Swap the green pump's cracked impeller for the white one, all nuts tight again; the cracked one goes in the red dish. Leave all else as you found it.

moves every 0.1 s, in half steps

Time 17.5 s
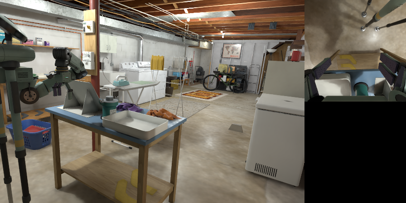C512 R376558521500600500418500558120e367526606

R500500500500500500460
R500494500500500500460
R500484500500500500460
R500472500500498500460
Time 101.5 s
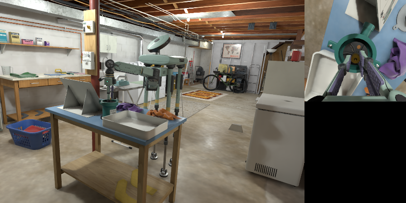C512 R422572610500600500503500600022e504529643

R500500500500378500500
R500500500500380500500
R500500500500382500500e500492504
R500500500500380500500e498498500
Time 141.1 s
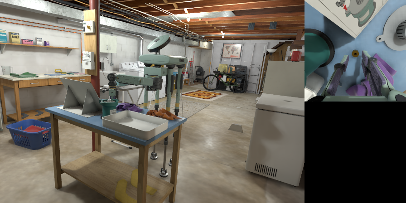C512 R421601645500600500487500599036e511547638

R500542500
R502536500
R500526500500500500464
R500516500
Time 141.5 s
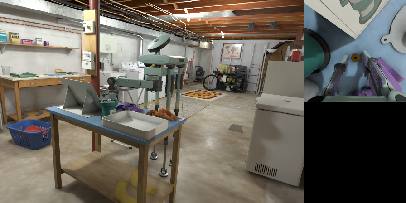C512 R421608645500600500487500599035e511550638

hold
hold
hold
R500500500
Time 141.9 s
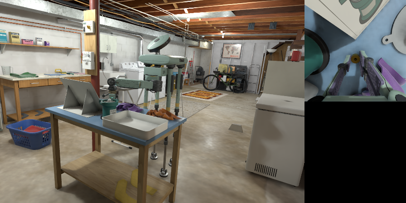C512 R421609645500600500487500599023e511550638

hold
hold
R500488500500498500500
R500474500500490500500
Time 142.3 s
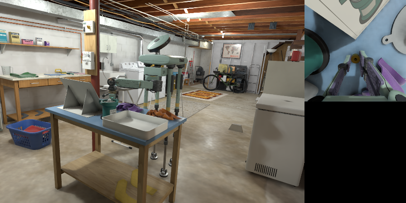C512 R421608645500600500486500599022e511550638

R500454498500464500500
R500440498500438500500
R500426496500416500500
R501422492500406500500
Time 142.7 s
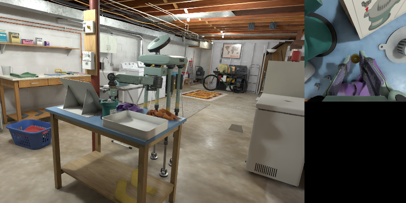C512 R421599645500600500457500590022e511542639

R501422488500402500500
R501426484500400500500e498446518
R500428478500398500500
R500434472500400500500
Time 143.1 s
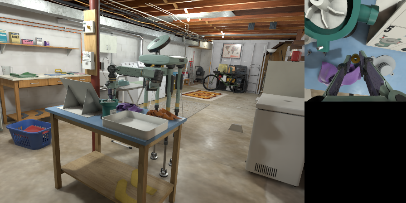C512 R421581641500600500405500532022e511530643

R501438464500400500500e493470511
R502446458500400500500e492484505
R502456448500400500500e489478509
R501462438500400498500e486488505
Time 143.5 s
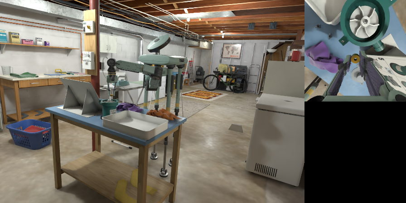C512 R421570634500600500405500470022e510524646

R502470428500402500500e482498498
R503480422500400500500e482494500
R505488424498400500500
R502494434498404500500
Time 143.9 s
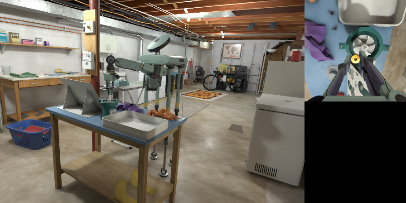C512 R422565617500600501456501410022e506523646

R502506450498418500500
R501516470498436500500
R499514488498464500500
R500506496500486500500
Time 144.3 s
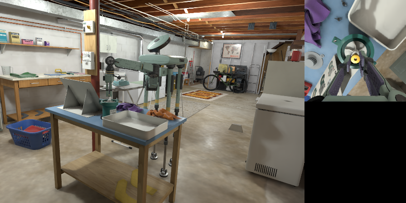C512 R422567610500600500501500400022e504521647

hold
hold
hold
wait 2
R500508500
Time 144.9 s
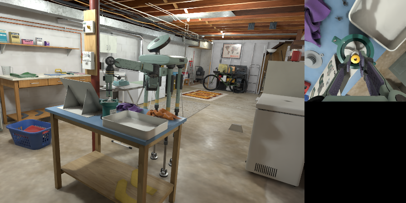C512 R422567610500600500502500400022e504521646

R500514500
R500518500
R500518500
R500516500
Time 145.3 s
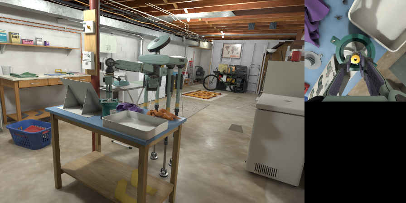C512 R422570610500600500502500400022e504523646

R500512500500508500500
R500506500500550500500
R500502500500594500500
R500502500500620500500
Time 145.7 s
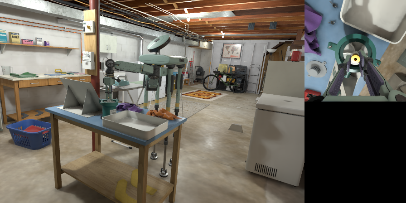C512 R422571610500600500470500405022e504525645

R500502500500626500500
R500502500500626500500
R500502500500624500500
R500502500500624500500
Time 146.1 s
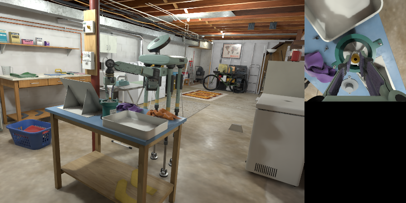C512 R423571610500600500407500463022e504530643

R500502500500626500500e499530490
R500504500500626500500
R500504500500622500500
R500504500500626500500
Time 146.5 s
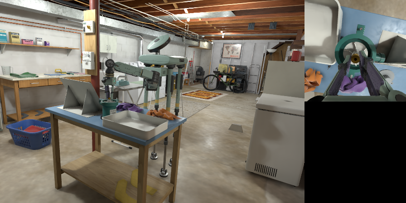C512 R423571610500600500413500549022e504534641

R500504500500626500500e500506498
R500502500500626500500e504494502
R500502500500622500500
R500502500500624500500
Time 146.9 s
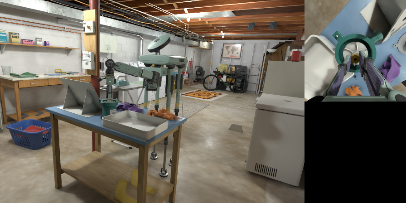C512 R422571610500600500483500599022e504535641

R500502500500624500500e500498500
R500502500500624500500
R500502500500626500500
R500502500500624500500
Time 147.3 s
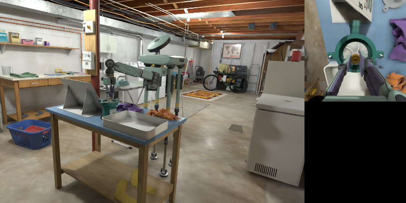C512 R422571610500600500566500575022e503536641

R500502500500622500500e500492502
R500500500500626500500
R500500500500622500500
R500500500500624500500e496506498
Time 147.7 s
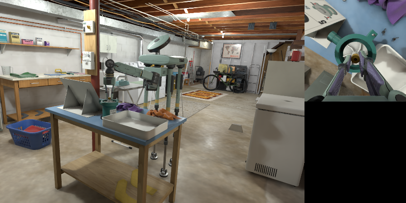C512 R422572610500600500600500496022e503536640

R500500500500622500500e502486504
R500500500498626500500
R500500500500616500500
R500500500500576500500
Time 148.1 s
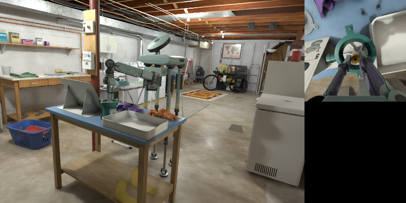C512 R422572610500600500563500422022e503536641

hold
R500500500500506500500
hold
hold
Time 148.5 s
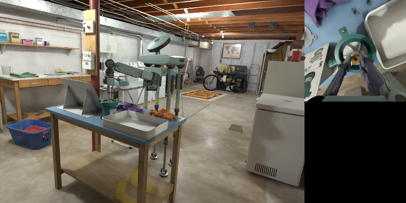C512 R422572610500600500551500414022e503537640

R500500500500500500510
R500500500500500500509
hold
hold
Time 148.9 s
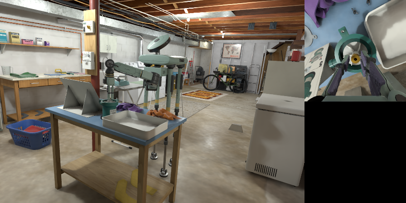C512 R422572610500600500551500414031e503537640

R500500500500492500500
R500500500500454500500
R500500500500412500500
R500500500500390500500
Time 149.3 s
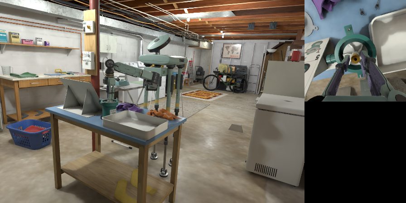C512 R422572610500600500575500434031e503535641

R500500498500386500500
R500500498500386500500
R500498500500384500500e503474510
R500500500500384500500
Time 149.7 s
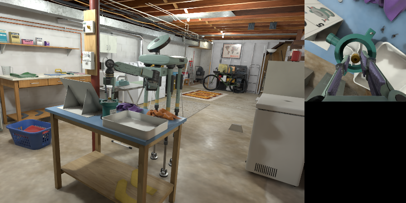C512 R422572610500600500600500510031e504531642

R500498500500386500500
R500500498500388500500
R500500498500386500500
R500500500500386500500
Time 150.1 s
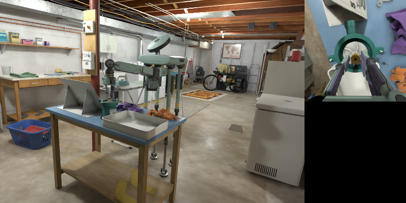C512 R422572609500600500561500579031e504527644

R500500500500386500500e502490504
R500500500500388500500e502498500
R500500500500384500500
R500500500500386500500e502504498
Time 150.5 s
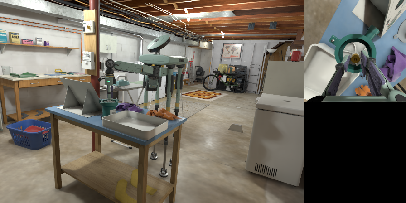C512 R422572609500600500484500599031e504525645

R502498500500388500500
R502500500500384500500e502500500
R500500500500384500500e500504498
R500500502500386500500
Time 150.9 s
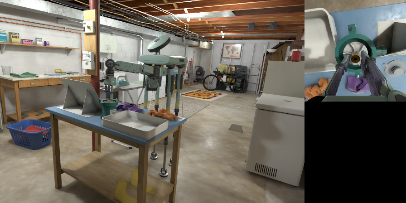C512 R423571610500600500417500556031e505525645

R500502500500386500500e500492504
R500500500500386500500e500502500
R500500502500386500500
R500500500500386500500e498502498
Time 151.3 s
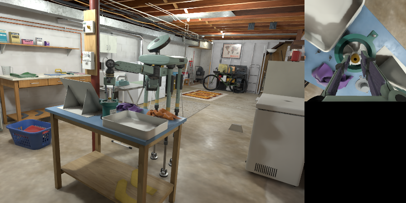C512 R422572610500600500401500488031e505525645

R500498500500394500469e498506496
R500500500500432500500
R500500500500472500500
hold
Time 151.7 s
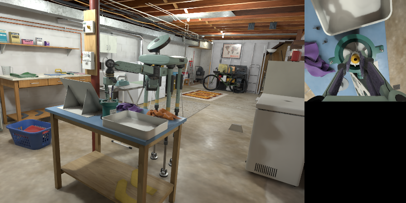C512 R423572610500600500426500433023e505525645

hold
hold
hold
hold
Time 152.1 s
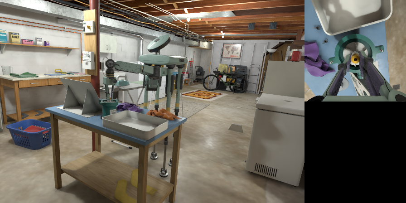C512 R423572610500600500426500433022e505525645

R498500500500508500500
R498500500500548500500
R500500500500592500500
R500500500500616500500
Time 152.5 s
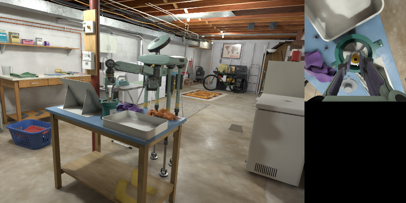C512 R423572610500600500408500460022e505527644

R500500500500618500500
R500500500500620500500
R500500500500622500500
R500500500500622500500
